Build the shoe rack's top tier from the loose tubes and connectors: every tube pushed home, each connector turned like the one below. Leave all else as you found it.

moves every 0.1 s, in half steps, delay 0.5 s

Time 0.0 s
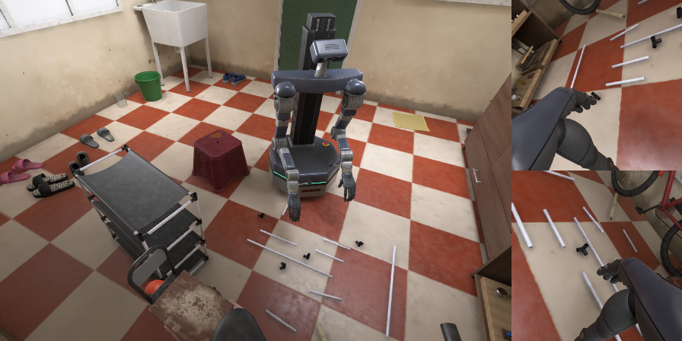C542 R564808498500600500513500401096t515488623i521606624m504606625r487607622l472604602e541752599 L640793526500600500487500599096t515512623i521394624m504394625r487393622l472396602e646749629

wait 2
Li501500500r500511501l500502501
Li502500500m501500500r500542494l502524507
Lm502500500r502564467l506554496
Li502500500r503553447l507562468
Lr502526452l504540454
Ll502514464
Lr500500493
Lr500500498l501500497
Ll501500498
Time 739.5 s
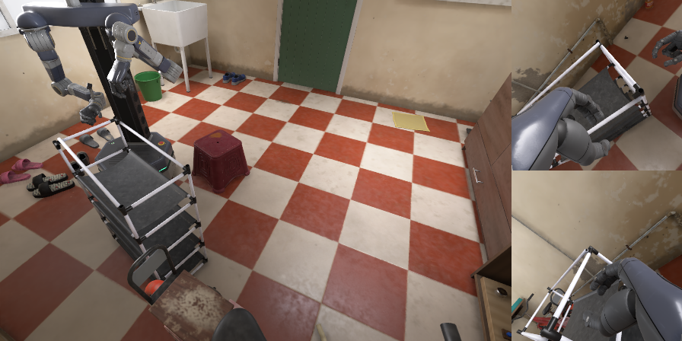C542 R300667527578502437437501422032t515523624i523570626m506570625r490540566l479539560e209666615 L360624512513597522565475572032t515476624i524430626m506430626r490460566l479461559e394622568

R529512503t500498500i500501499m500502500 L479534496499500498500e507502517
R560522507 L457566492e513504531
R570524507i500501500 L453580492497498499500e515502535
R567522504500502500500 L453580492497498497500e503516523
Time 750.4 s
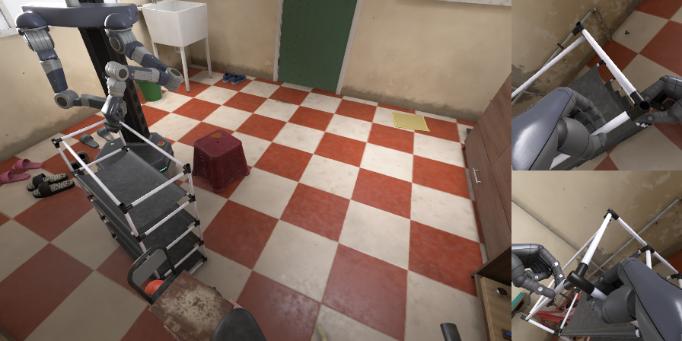C542 R330675521578502437437501422000t515546622i524550625m505544621r490543556l478541551e233670581 L341661509513597522562475575005t514465624i523444624m500445624r490460562l479461555e390636575

Lt500479492i499508497m498509496l500499499
Lt500480492r499499499
Lr499499499l500499499
hold
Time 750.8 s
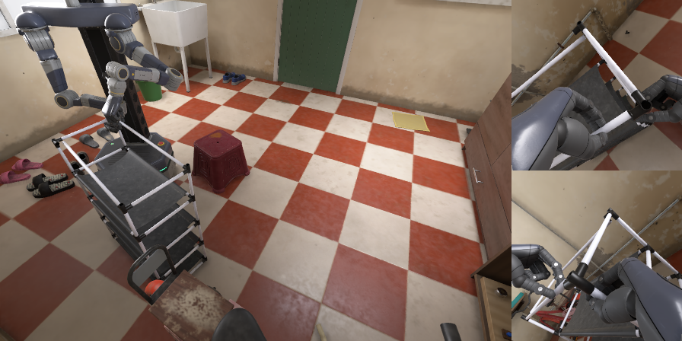C542 R330675521578502437437500422000t515546622i524550625m505544621r490543556l478541551e233670581 L341661509513597521562475575005t516465624i522444624m508444624r490460559l479460553e390636576

L499500503r500498499
hold
R497500503 L502502504
L502502504
R497498503 L502502504
L502500504
hold
Ri492477487
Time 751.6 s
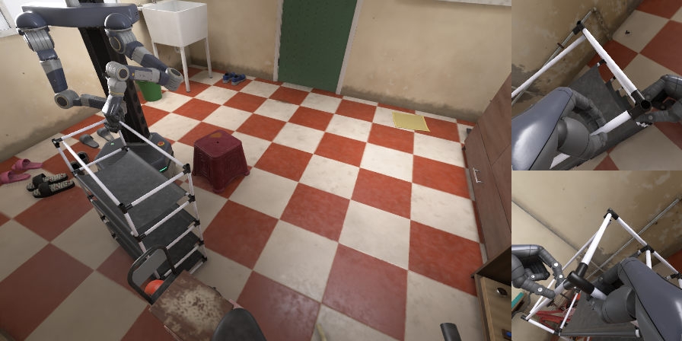C542 R330675521578502437437501422000t515546622i524549625m505544621r490543556l478541551e233670581 L341661510513597521561475575006t515465624i523444624m507444625r490457556l478458551e390636576

hold
hold
Ri492477487
L503500501
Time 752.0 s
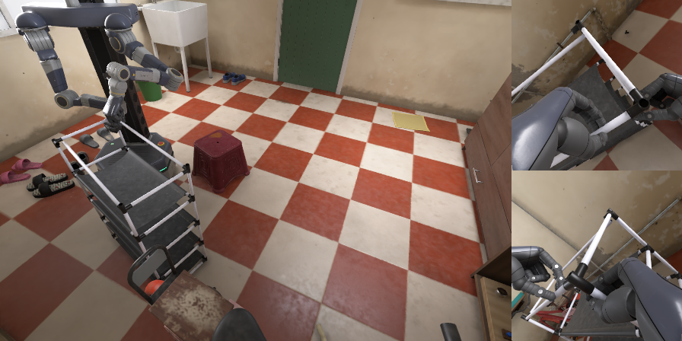C542 R330675521578502437437501422000t515546622i524550625m505544621r490543556l478541551e233670581 L342661510513597522562475575006t516464624i523444624m507444625r490457556l478458551e390636577

hold
L501498502
R498500501t505525487 L499498503
R499498498 L497498503
R499498498
hold
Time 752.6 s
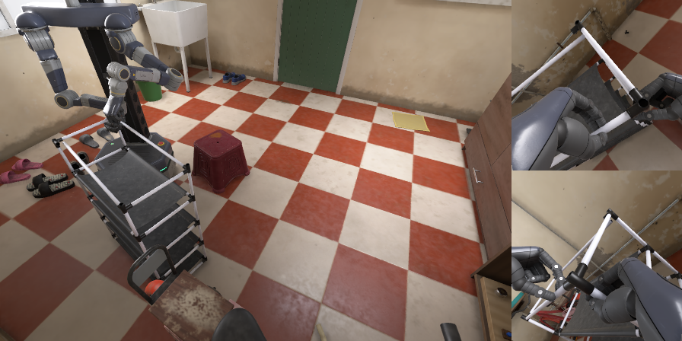C542 R330675521578502437437501422000t515546622i524549625m505544621r490543556l478541551e233670581 L342661510513597522562475575006t516464624i523444624m507444625r490457556l478458551e390636577

hold
R496498502 L499500503
R495498504 L500502500
R493500505
R493500505 L501500497
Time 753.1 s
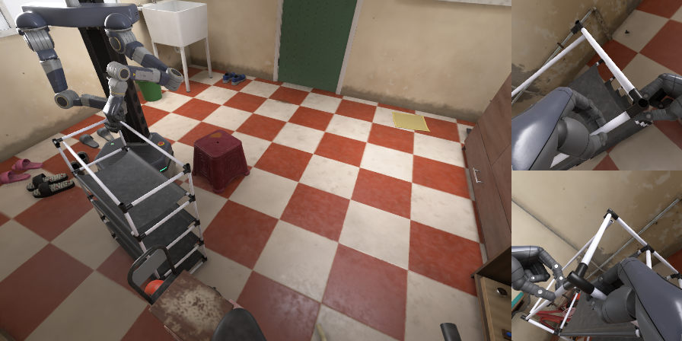C542 R330676521578502437437501422000t515546622i524549625m505544621r490543556l478541551e233669581 L342661511513597521561475575006t515464624i523443624m507444625r490457556l478458551e390636577

Ri492476486
hold
L502498499
R494498507 L502496499
L504496500t498480492
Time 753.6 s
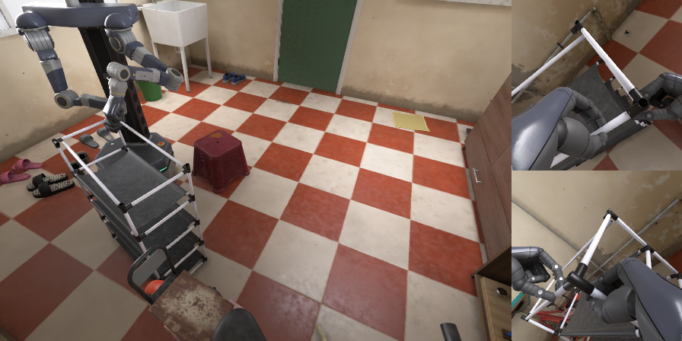C542 R330676521578502437437500422000t515546622i524549625m505544621r490543556l478541551e233670582 L342662510513597522562475575006t516464624i523443624m507444625r490457556l478458551e390636577

hold
L504498500
L504500500
L502502499
Rt505525487 Le504494498
hold
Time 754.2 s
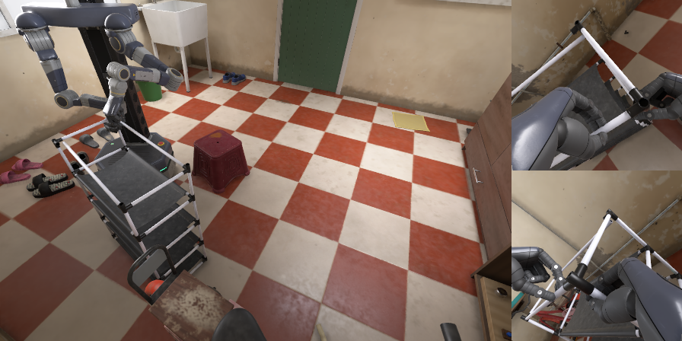C542 R329675521578502437437501422000t515546622i524549625m505544621r490543556l478541551e232670582 L342661510512597522562475575006t516464624i523443625m507444625r490457556l478458551e390636577

L504498498
hold
hold
hold
hold
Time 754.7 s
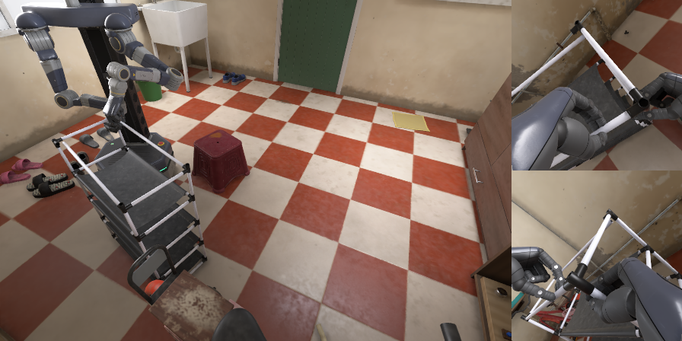C542 R329675521578502437437501422000t515546622i524549625m505544621r490543556l478541551e232670582 L342661510513597522562475575006t515464624i523443625m507444625r490457556l478458551e391636577

Rt505524488
L504496500
hold
hold
Lm498511495
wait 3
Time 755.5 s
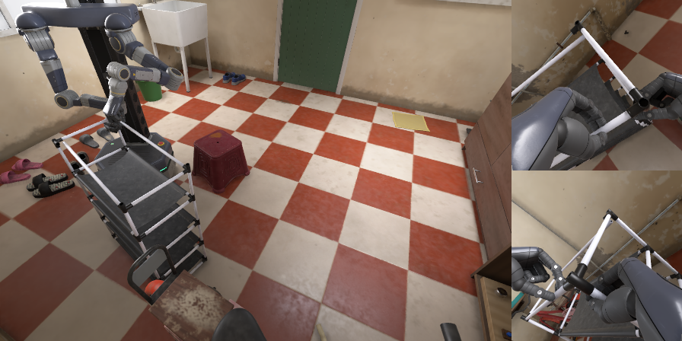C542 R329675521578502437437501422000t515546622i524549625m505544620r490543556l478541551e232670582 L342661510512597522562475575005t515464623i523443625m507443625r490457556l478458551e391636577

L504496500
hold
R493500503i492475486
L504494500
Lt499482493i498510496m500512494
Rt505525487
Lt499484494
hold
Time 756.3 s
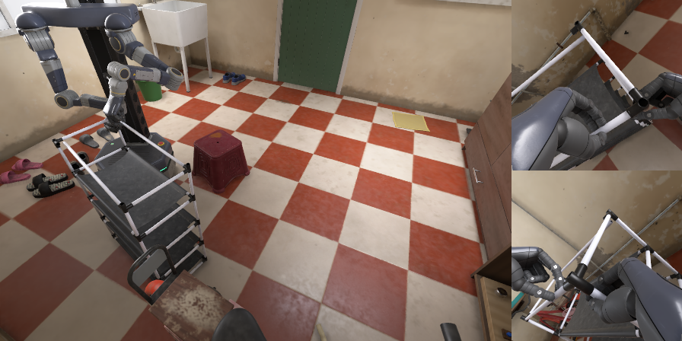C542 R330675521578502437437501422000t515546622i524549625m505544620r490543556l478541551e232670582 L342661511512597522562475575005t515463623i523443625m506443625r490457556l478458551e391636577

Lt498491497i499507497m498509495
Ri492475485 Lt503497499i501498501m499502499r500501501l500500501
Lt503502501i501495502m500498501r500501503l501501502
Lt502508503i502496503m500496502r500503510l501502509
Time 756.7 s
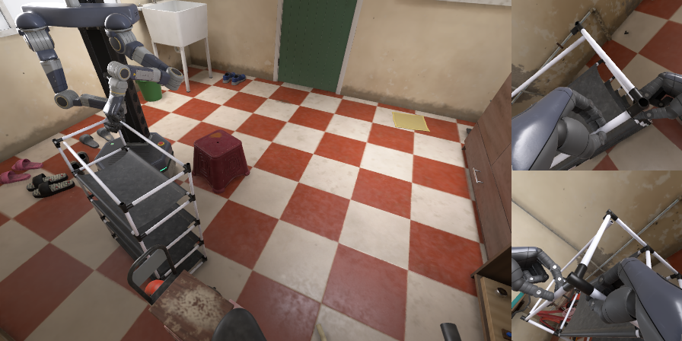C542 R329675521578502437437500422000t515545622i524549625m505543620r490543556l478541551e232670582 L342661511512597522562475575004t514462623i523443625m507443626r490457556l478458551e391636577

Lt501500501i500498501m500500501r500502508l501502507
Lm500501500r500500502l500501502
Rt505524488 Lt500499499i500498499m500500499r500500501l500500501
Lt500506500i501494500m500494500r500500501l500500501
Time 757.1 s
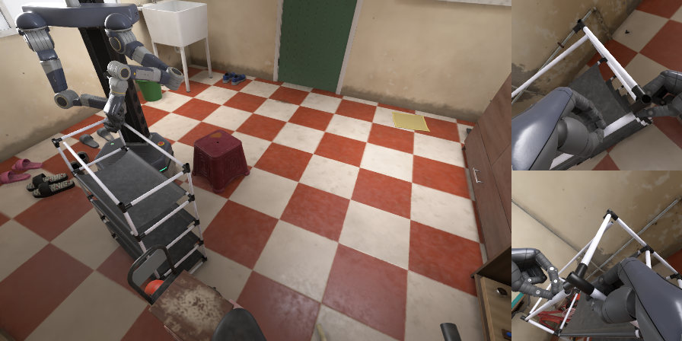C542 R329675521578502437437501422000t515546622i524549625m505543620r490543556l478541551e232670582 L343661510513597522561475575000t514457622i522447623m506447623r490457556l478459551e391635577

L496500502t500511501i501492501m500490501
Lt500511501i500493501r500500502
Lt500507501l500500501
L499498503
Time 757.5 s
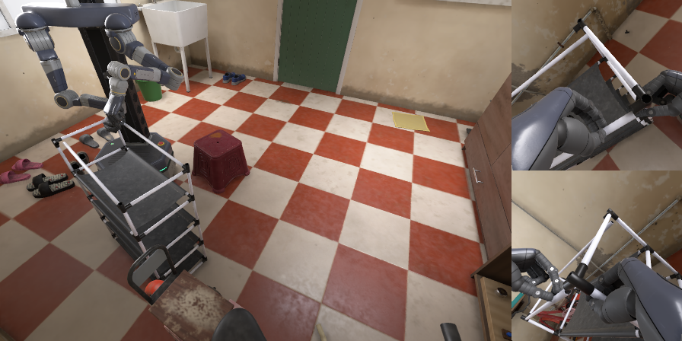C542 R329675521578502437437501422000t515546622i524549625m505543620r490543556l478541551e232670582 L343661510513597522561475575000t515460623i523445625m506446625r490460564l479461558e391635577

hold
hold
Lt500499500
R500498500 L497500503
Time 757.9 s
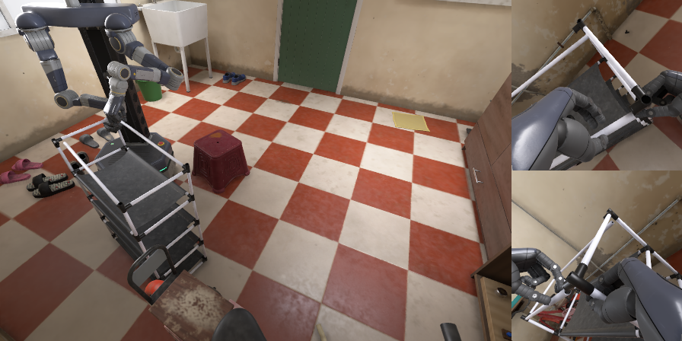C542 R329675521578502437437501422000t515546622i524549625m505543620r490543556l478541551e232670582 L342661510513597522561475575018t515470624i524436625m506437625r490460565l479461559e391635577

L497502503
L497504503499500498500
L498506505499502498500
L501506506499502498500
hold
L499500503
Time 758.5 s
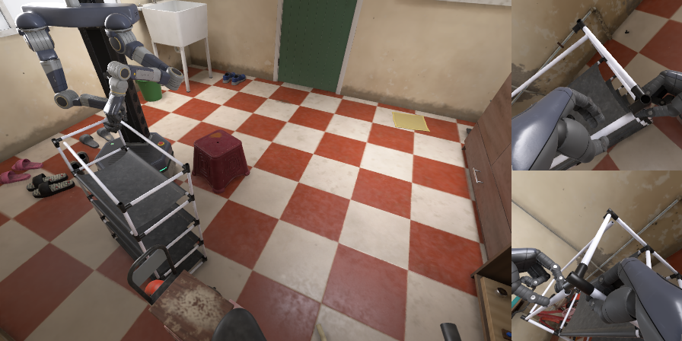C542 R329675521578502437437501422000t515546622i524549625m505543620r490543556l478541551e232670582 L342661511513597522561475575020t515471624i523436625m506436626r490460566l478461560e391636577

hold
hold
Lt500496500i500504500m500505500
Lt500495500i500505500m500506500
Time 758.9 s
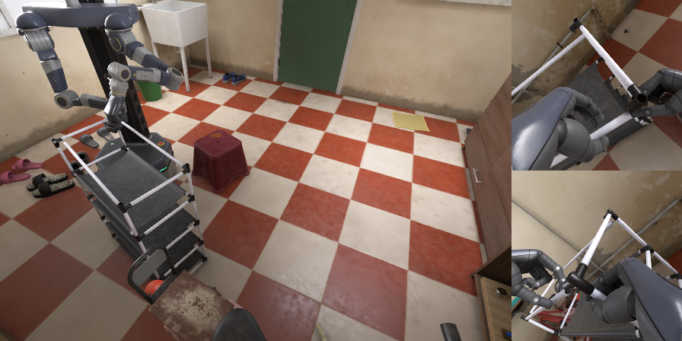C542 R329675521578502437437501422000t515546622i524549625m505543620r490543556l478541551e232670582 L342662511514597521562475575020t515471624i523436625m506436626r490460566l478461560e391636578

L498500501
Lt500496500i500505500m500505500
Lt500499500i500501500m500501499
Lt501486495i499506497m500507496r500500499l500500499
Lt503473488i498512495m499513493r500500497l501500497
Lt504469485i498514494m499515492
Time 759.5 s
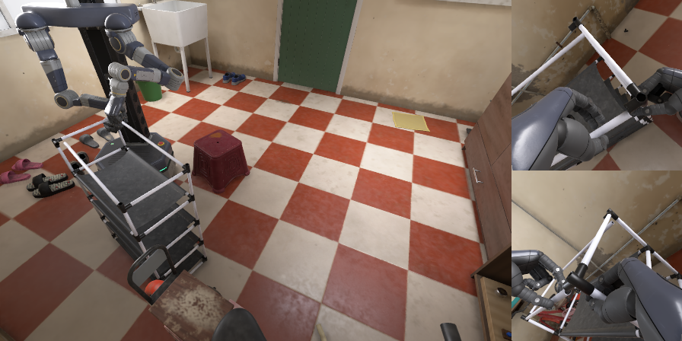C542 R329675521578502437437501422000t515546622i524549625m505543620r490543556l478541551e232670582 L342663512514597521562475574014t515468624i523438625m506439626r490460566l478461560e391636578

R499500503 Lr500500497
Lt503470486i497515494m499516492r500500497l501500497
Lt503471486i497514494m498516492
Lt503472487i497513495m497515493r500500497
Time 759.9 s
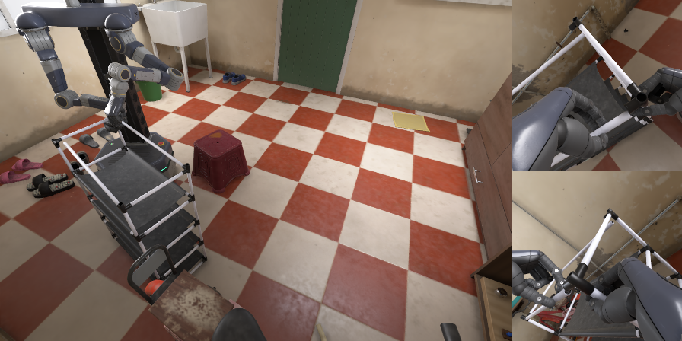C542 R329675521578502437437501422000t515546622i524549625m505543620r490543556l478541551e232670582 L342663512514597521562475574009t515466624i523442625m506442625r490460566l478461560e391637578

Lt503473488i498512495m496514493r500500497l500500498
Lt503475489i498511496m498513494l500500498
Lt503476490r500499497
Lt503477490i498510496m499512494l500499498
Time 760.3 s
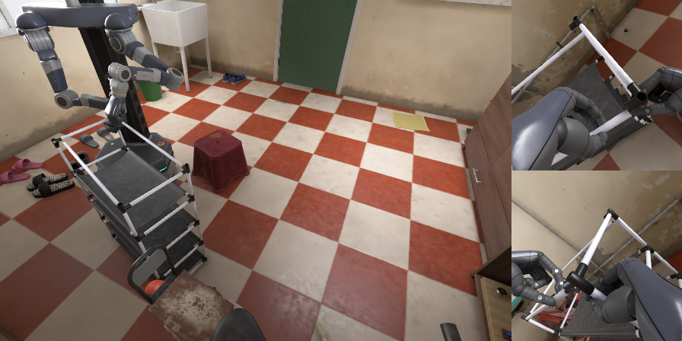C542 R329675521578502437437501422000t515546622i524549625m505543620r490543556l478541551e232670582 L343663512514597521562475575006t516464624i524442625m508442625r490460562l479461556e391637578

Lt502478491
Lt502479491i498509496r499499499
L498498501m498511495l500499499
L497496499i499509497r499499499
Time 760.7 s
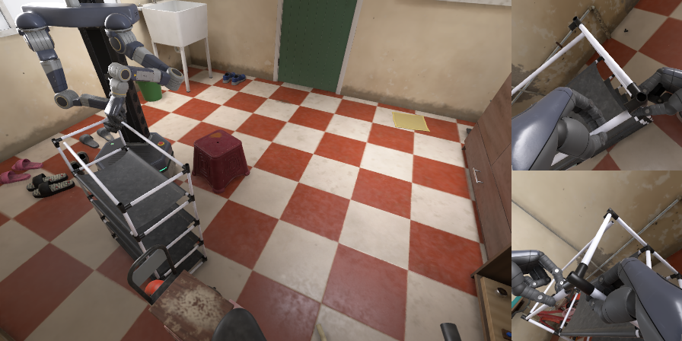C542 R329675521578502437437501422000t515546622i524549625m505543620r490543556l478541551e232670582 L342663512514597521562475574007t515464624i523443625m507443625r490460559l479461553e391637578

L497496497t503477490m498512494r500498499
R497498503 L497496497499500498500t503475489i498511496m499513493l500499500
L497496497
L497496497t503476490m500513494
R495500504 L497496499
L497496499
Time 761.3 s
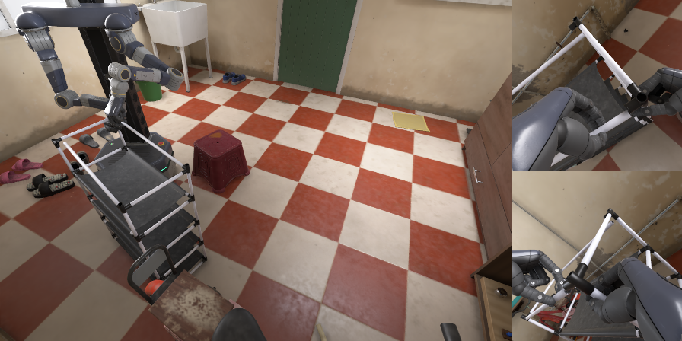C542 R329675521578502437437501422000t515546622i524549625m505543620r490543556l478541551e232670582 L342663511514597521562475574007t515464624i523443624m506443625r490458556l478459551e391636578

hold
Rt504524488
L500498500
Lt502477491i499510496m498512494
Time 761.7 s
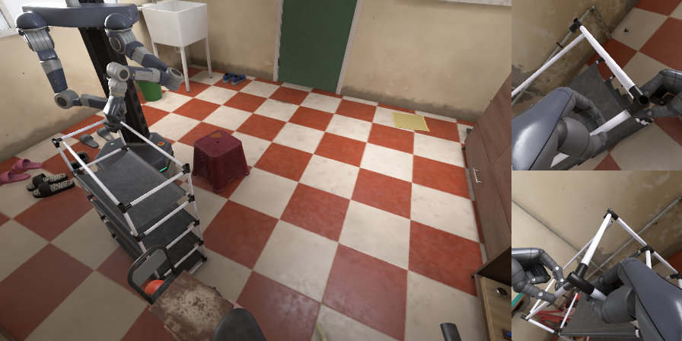C542 R329675521578502437437501422000t515546622i524549625m505543620r490543556l478541551e232670582 L342662511514597521562475574007t515464624i523442625m506443625r490457556l478458551e391636577

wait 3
L501500502
Lt501478491i498509497
L501500502
hold
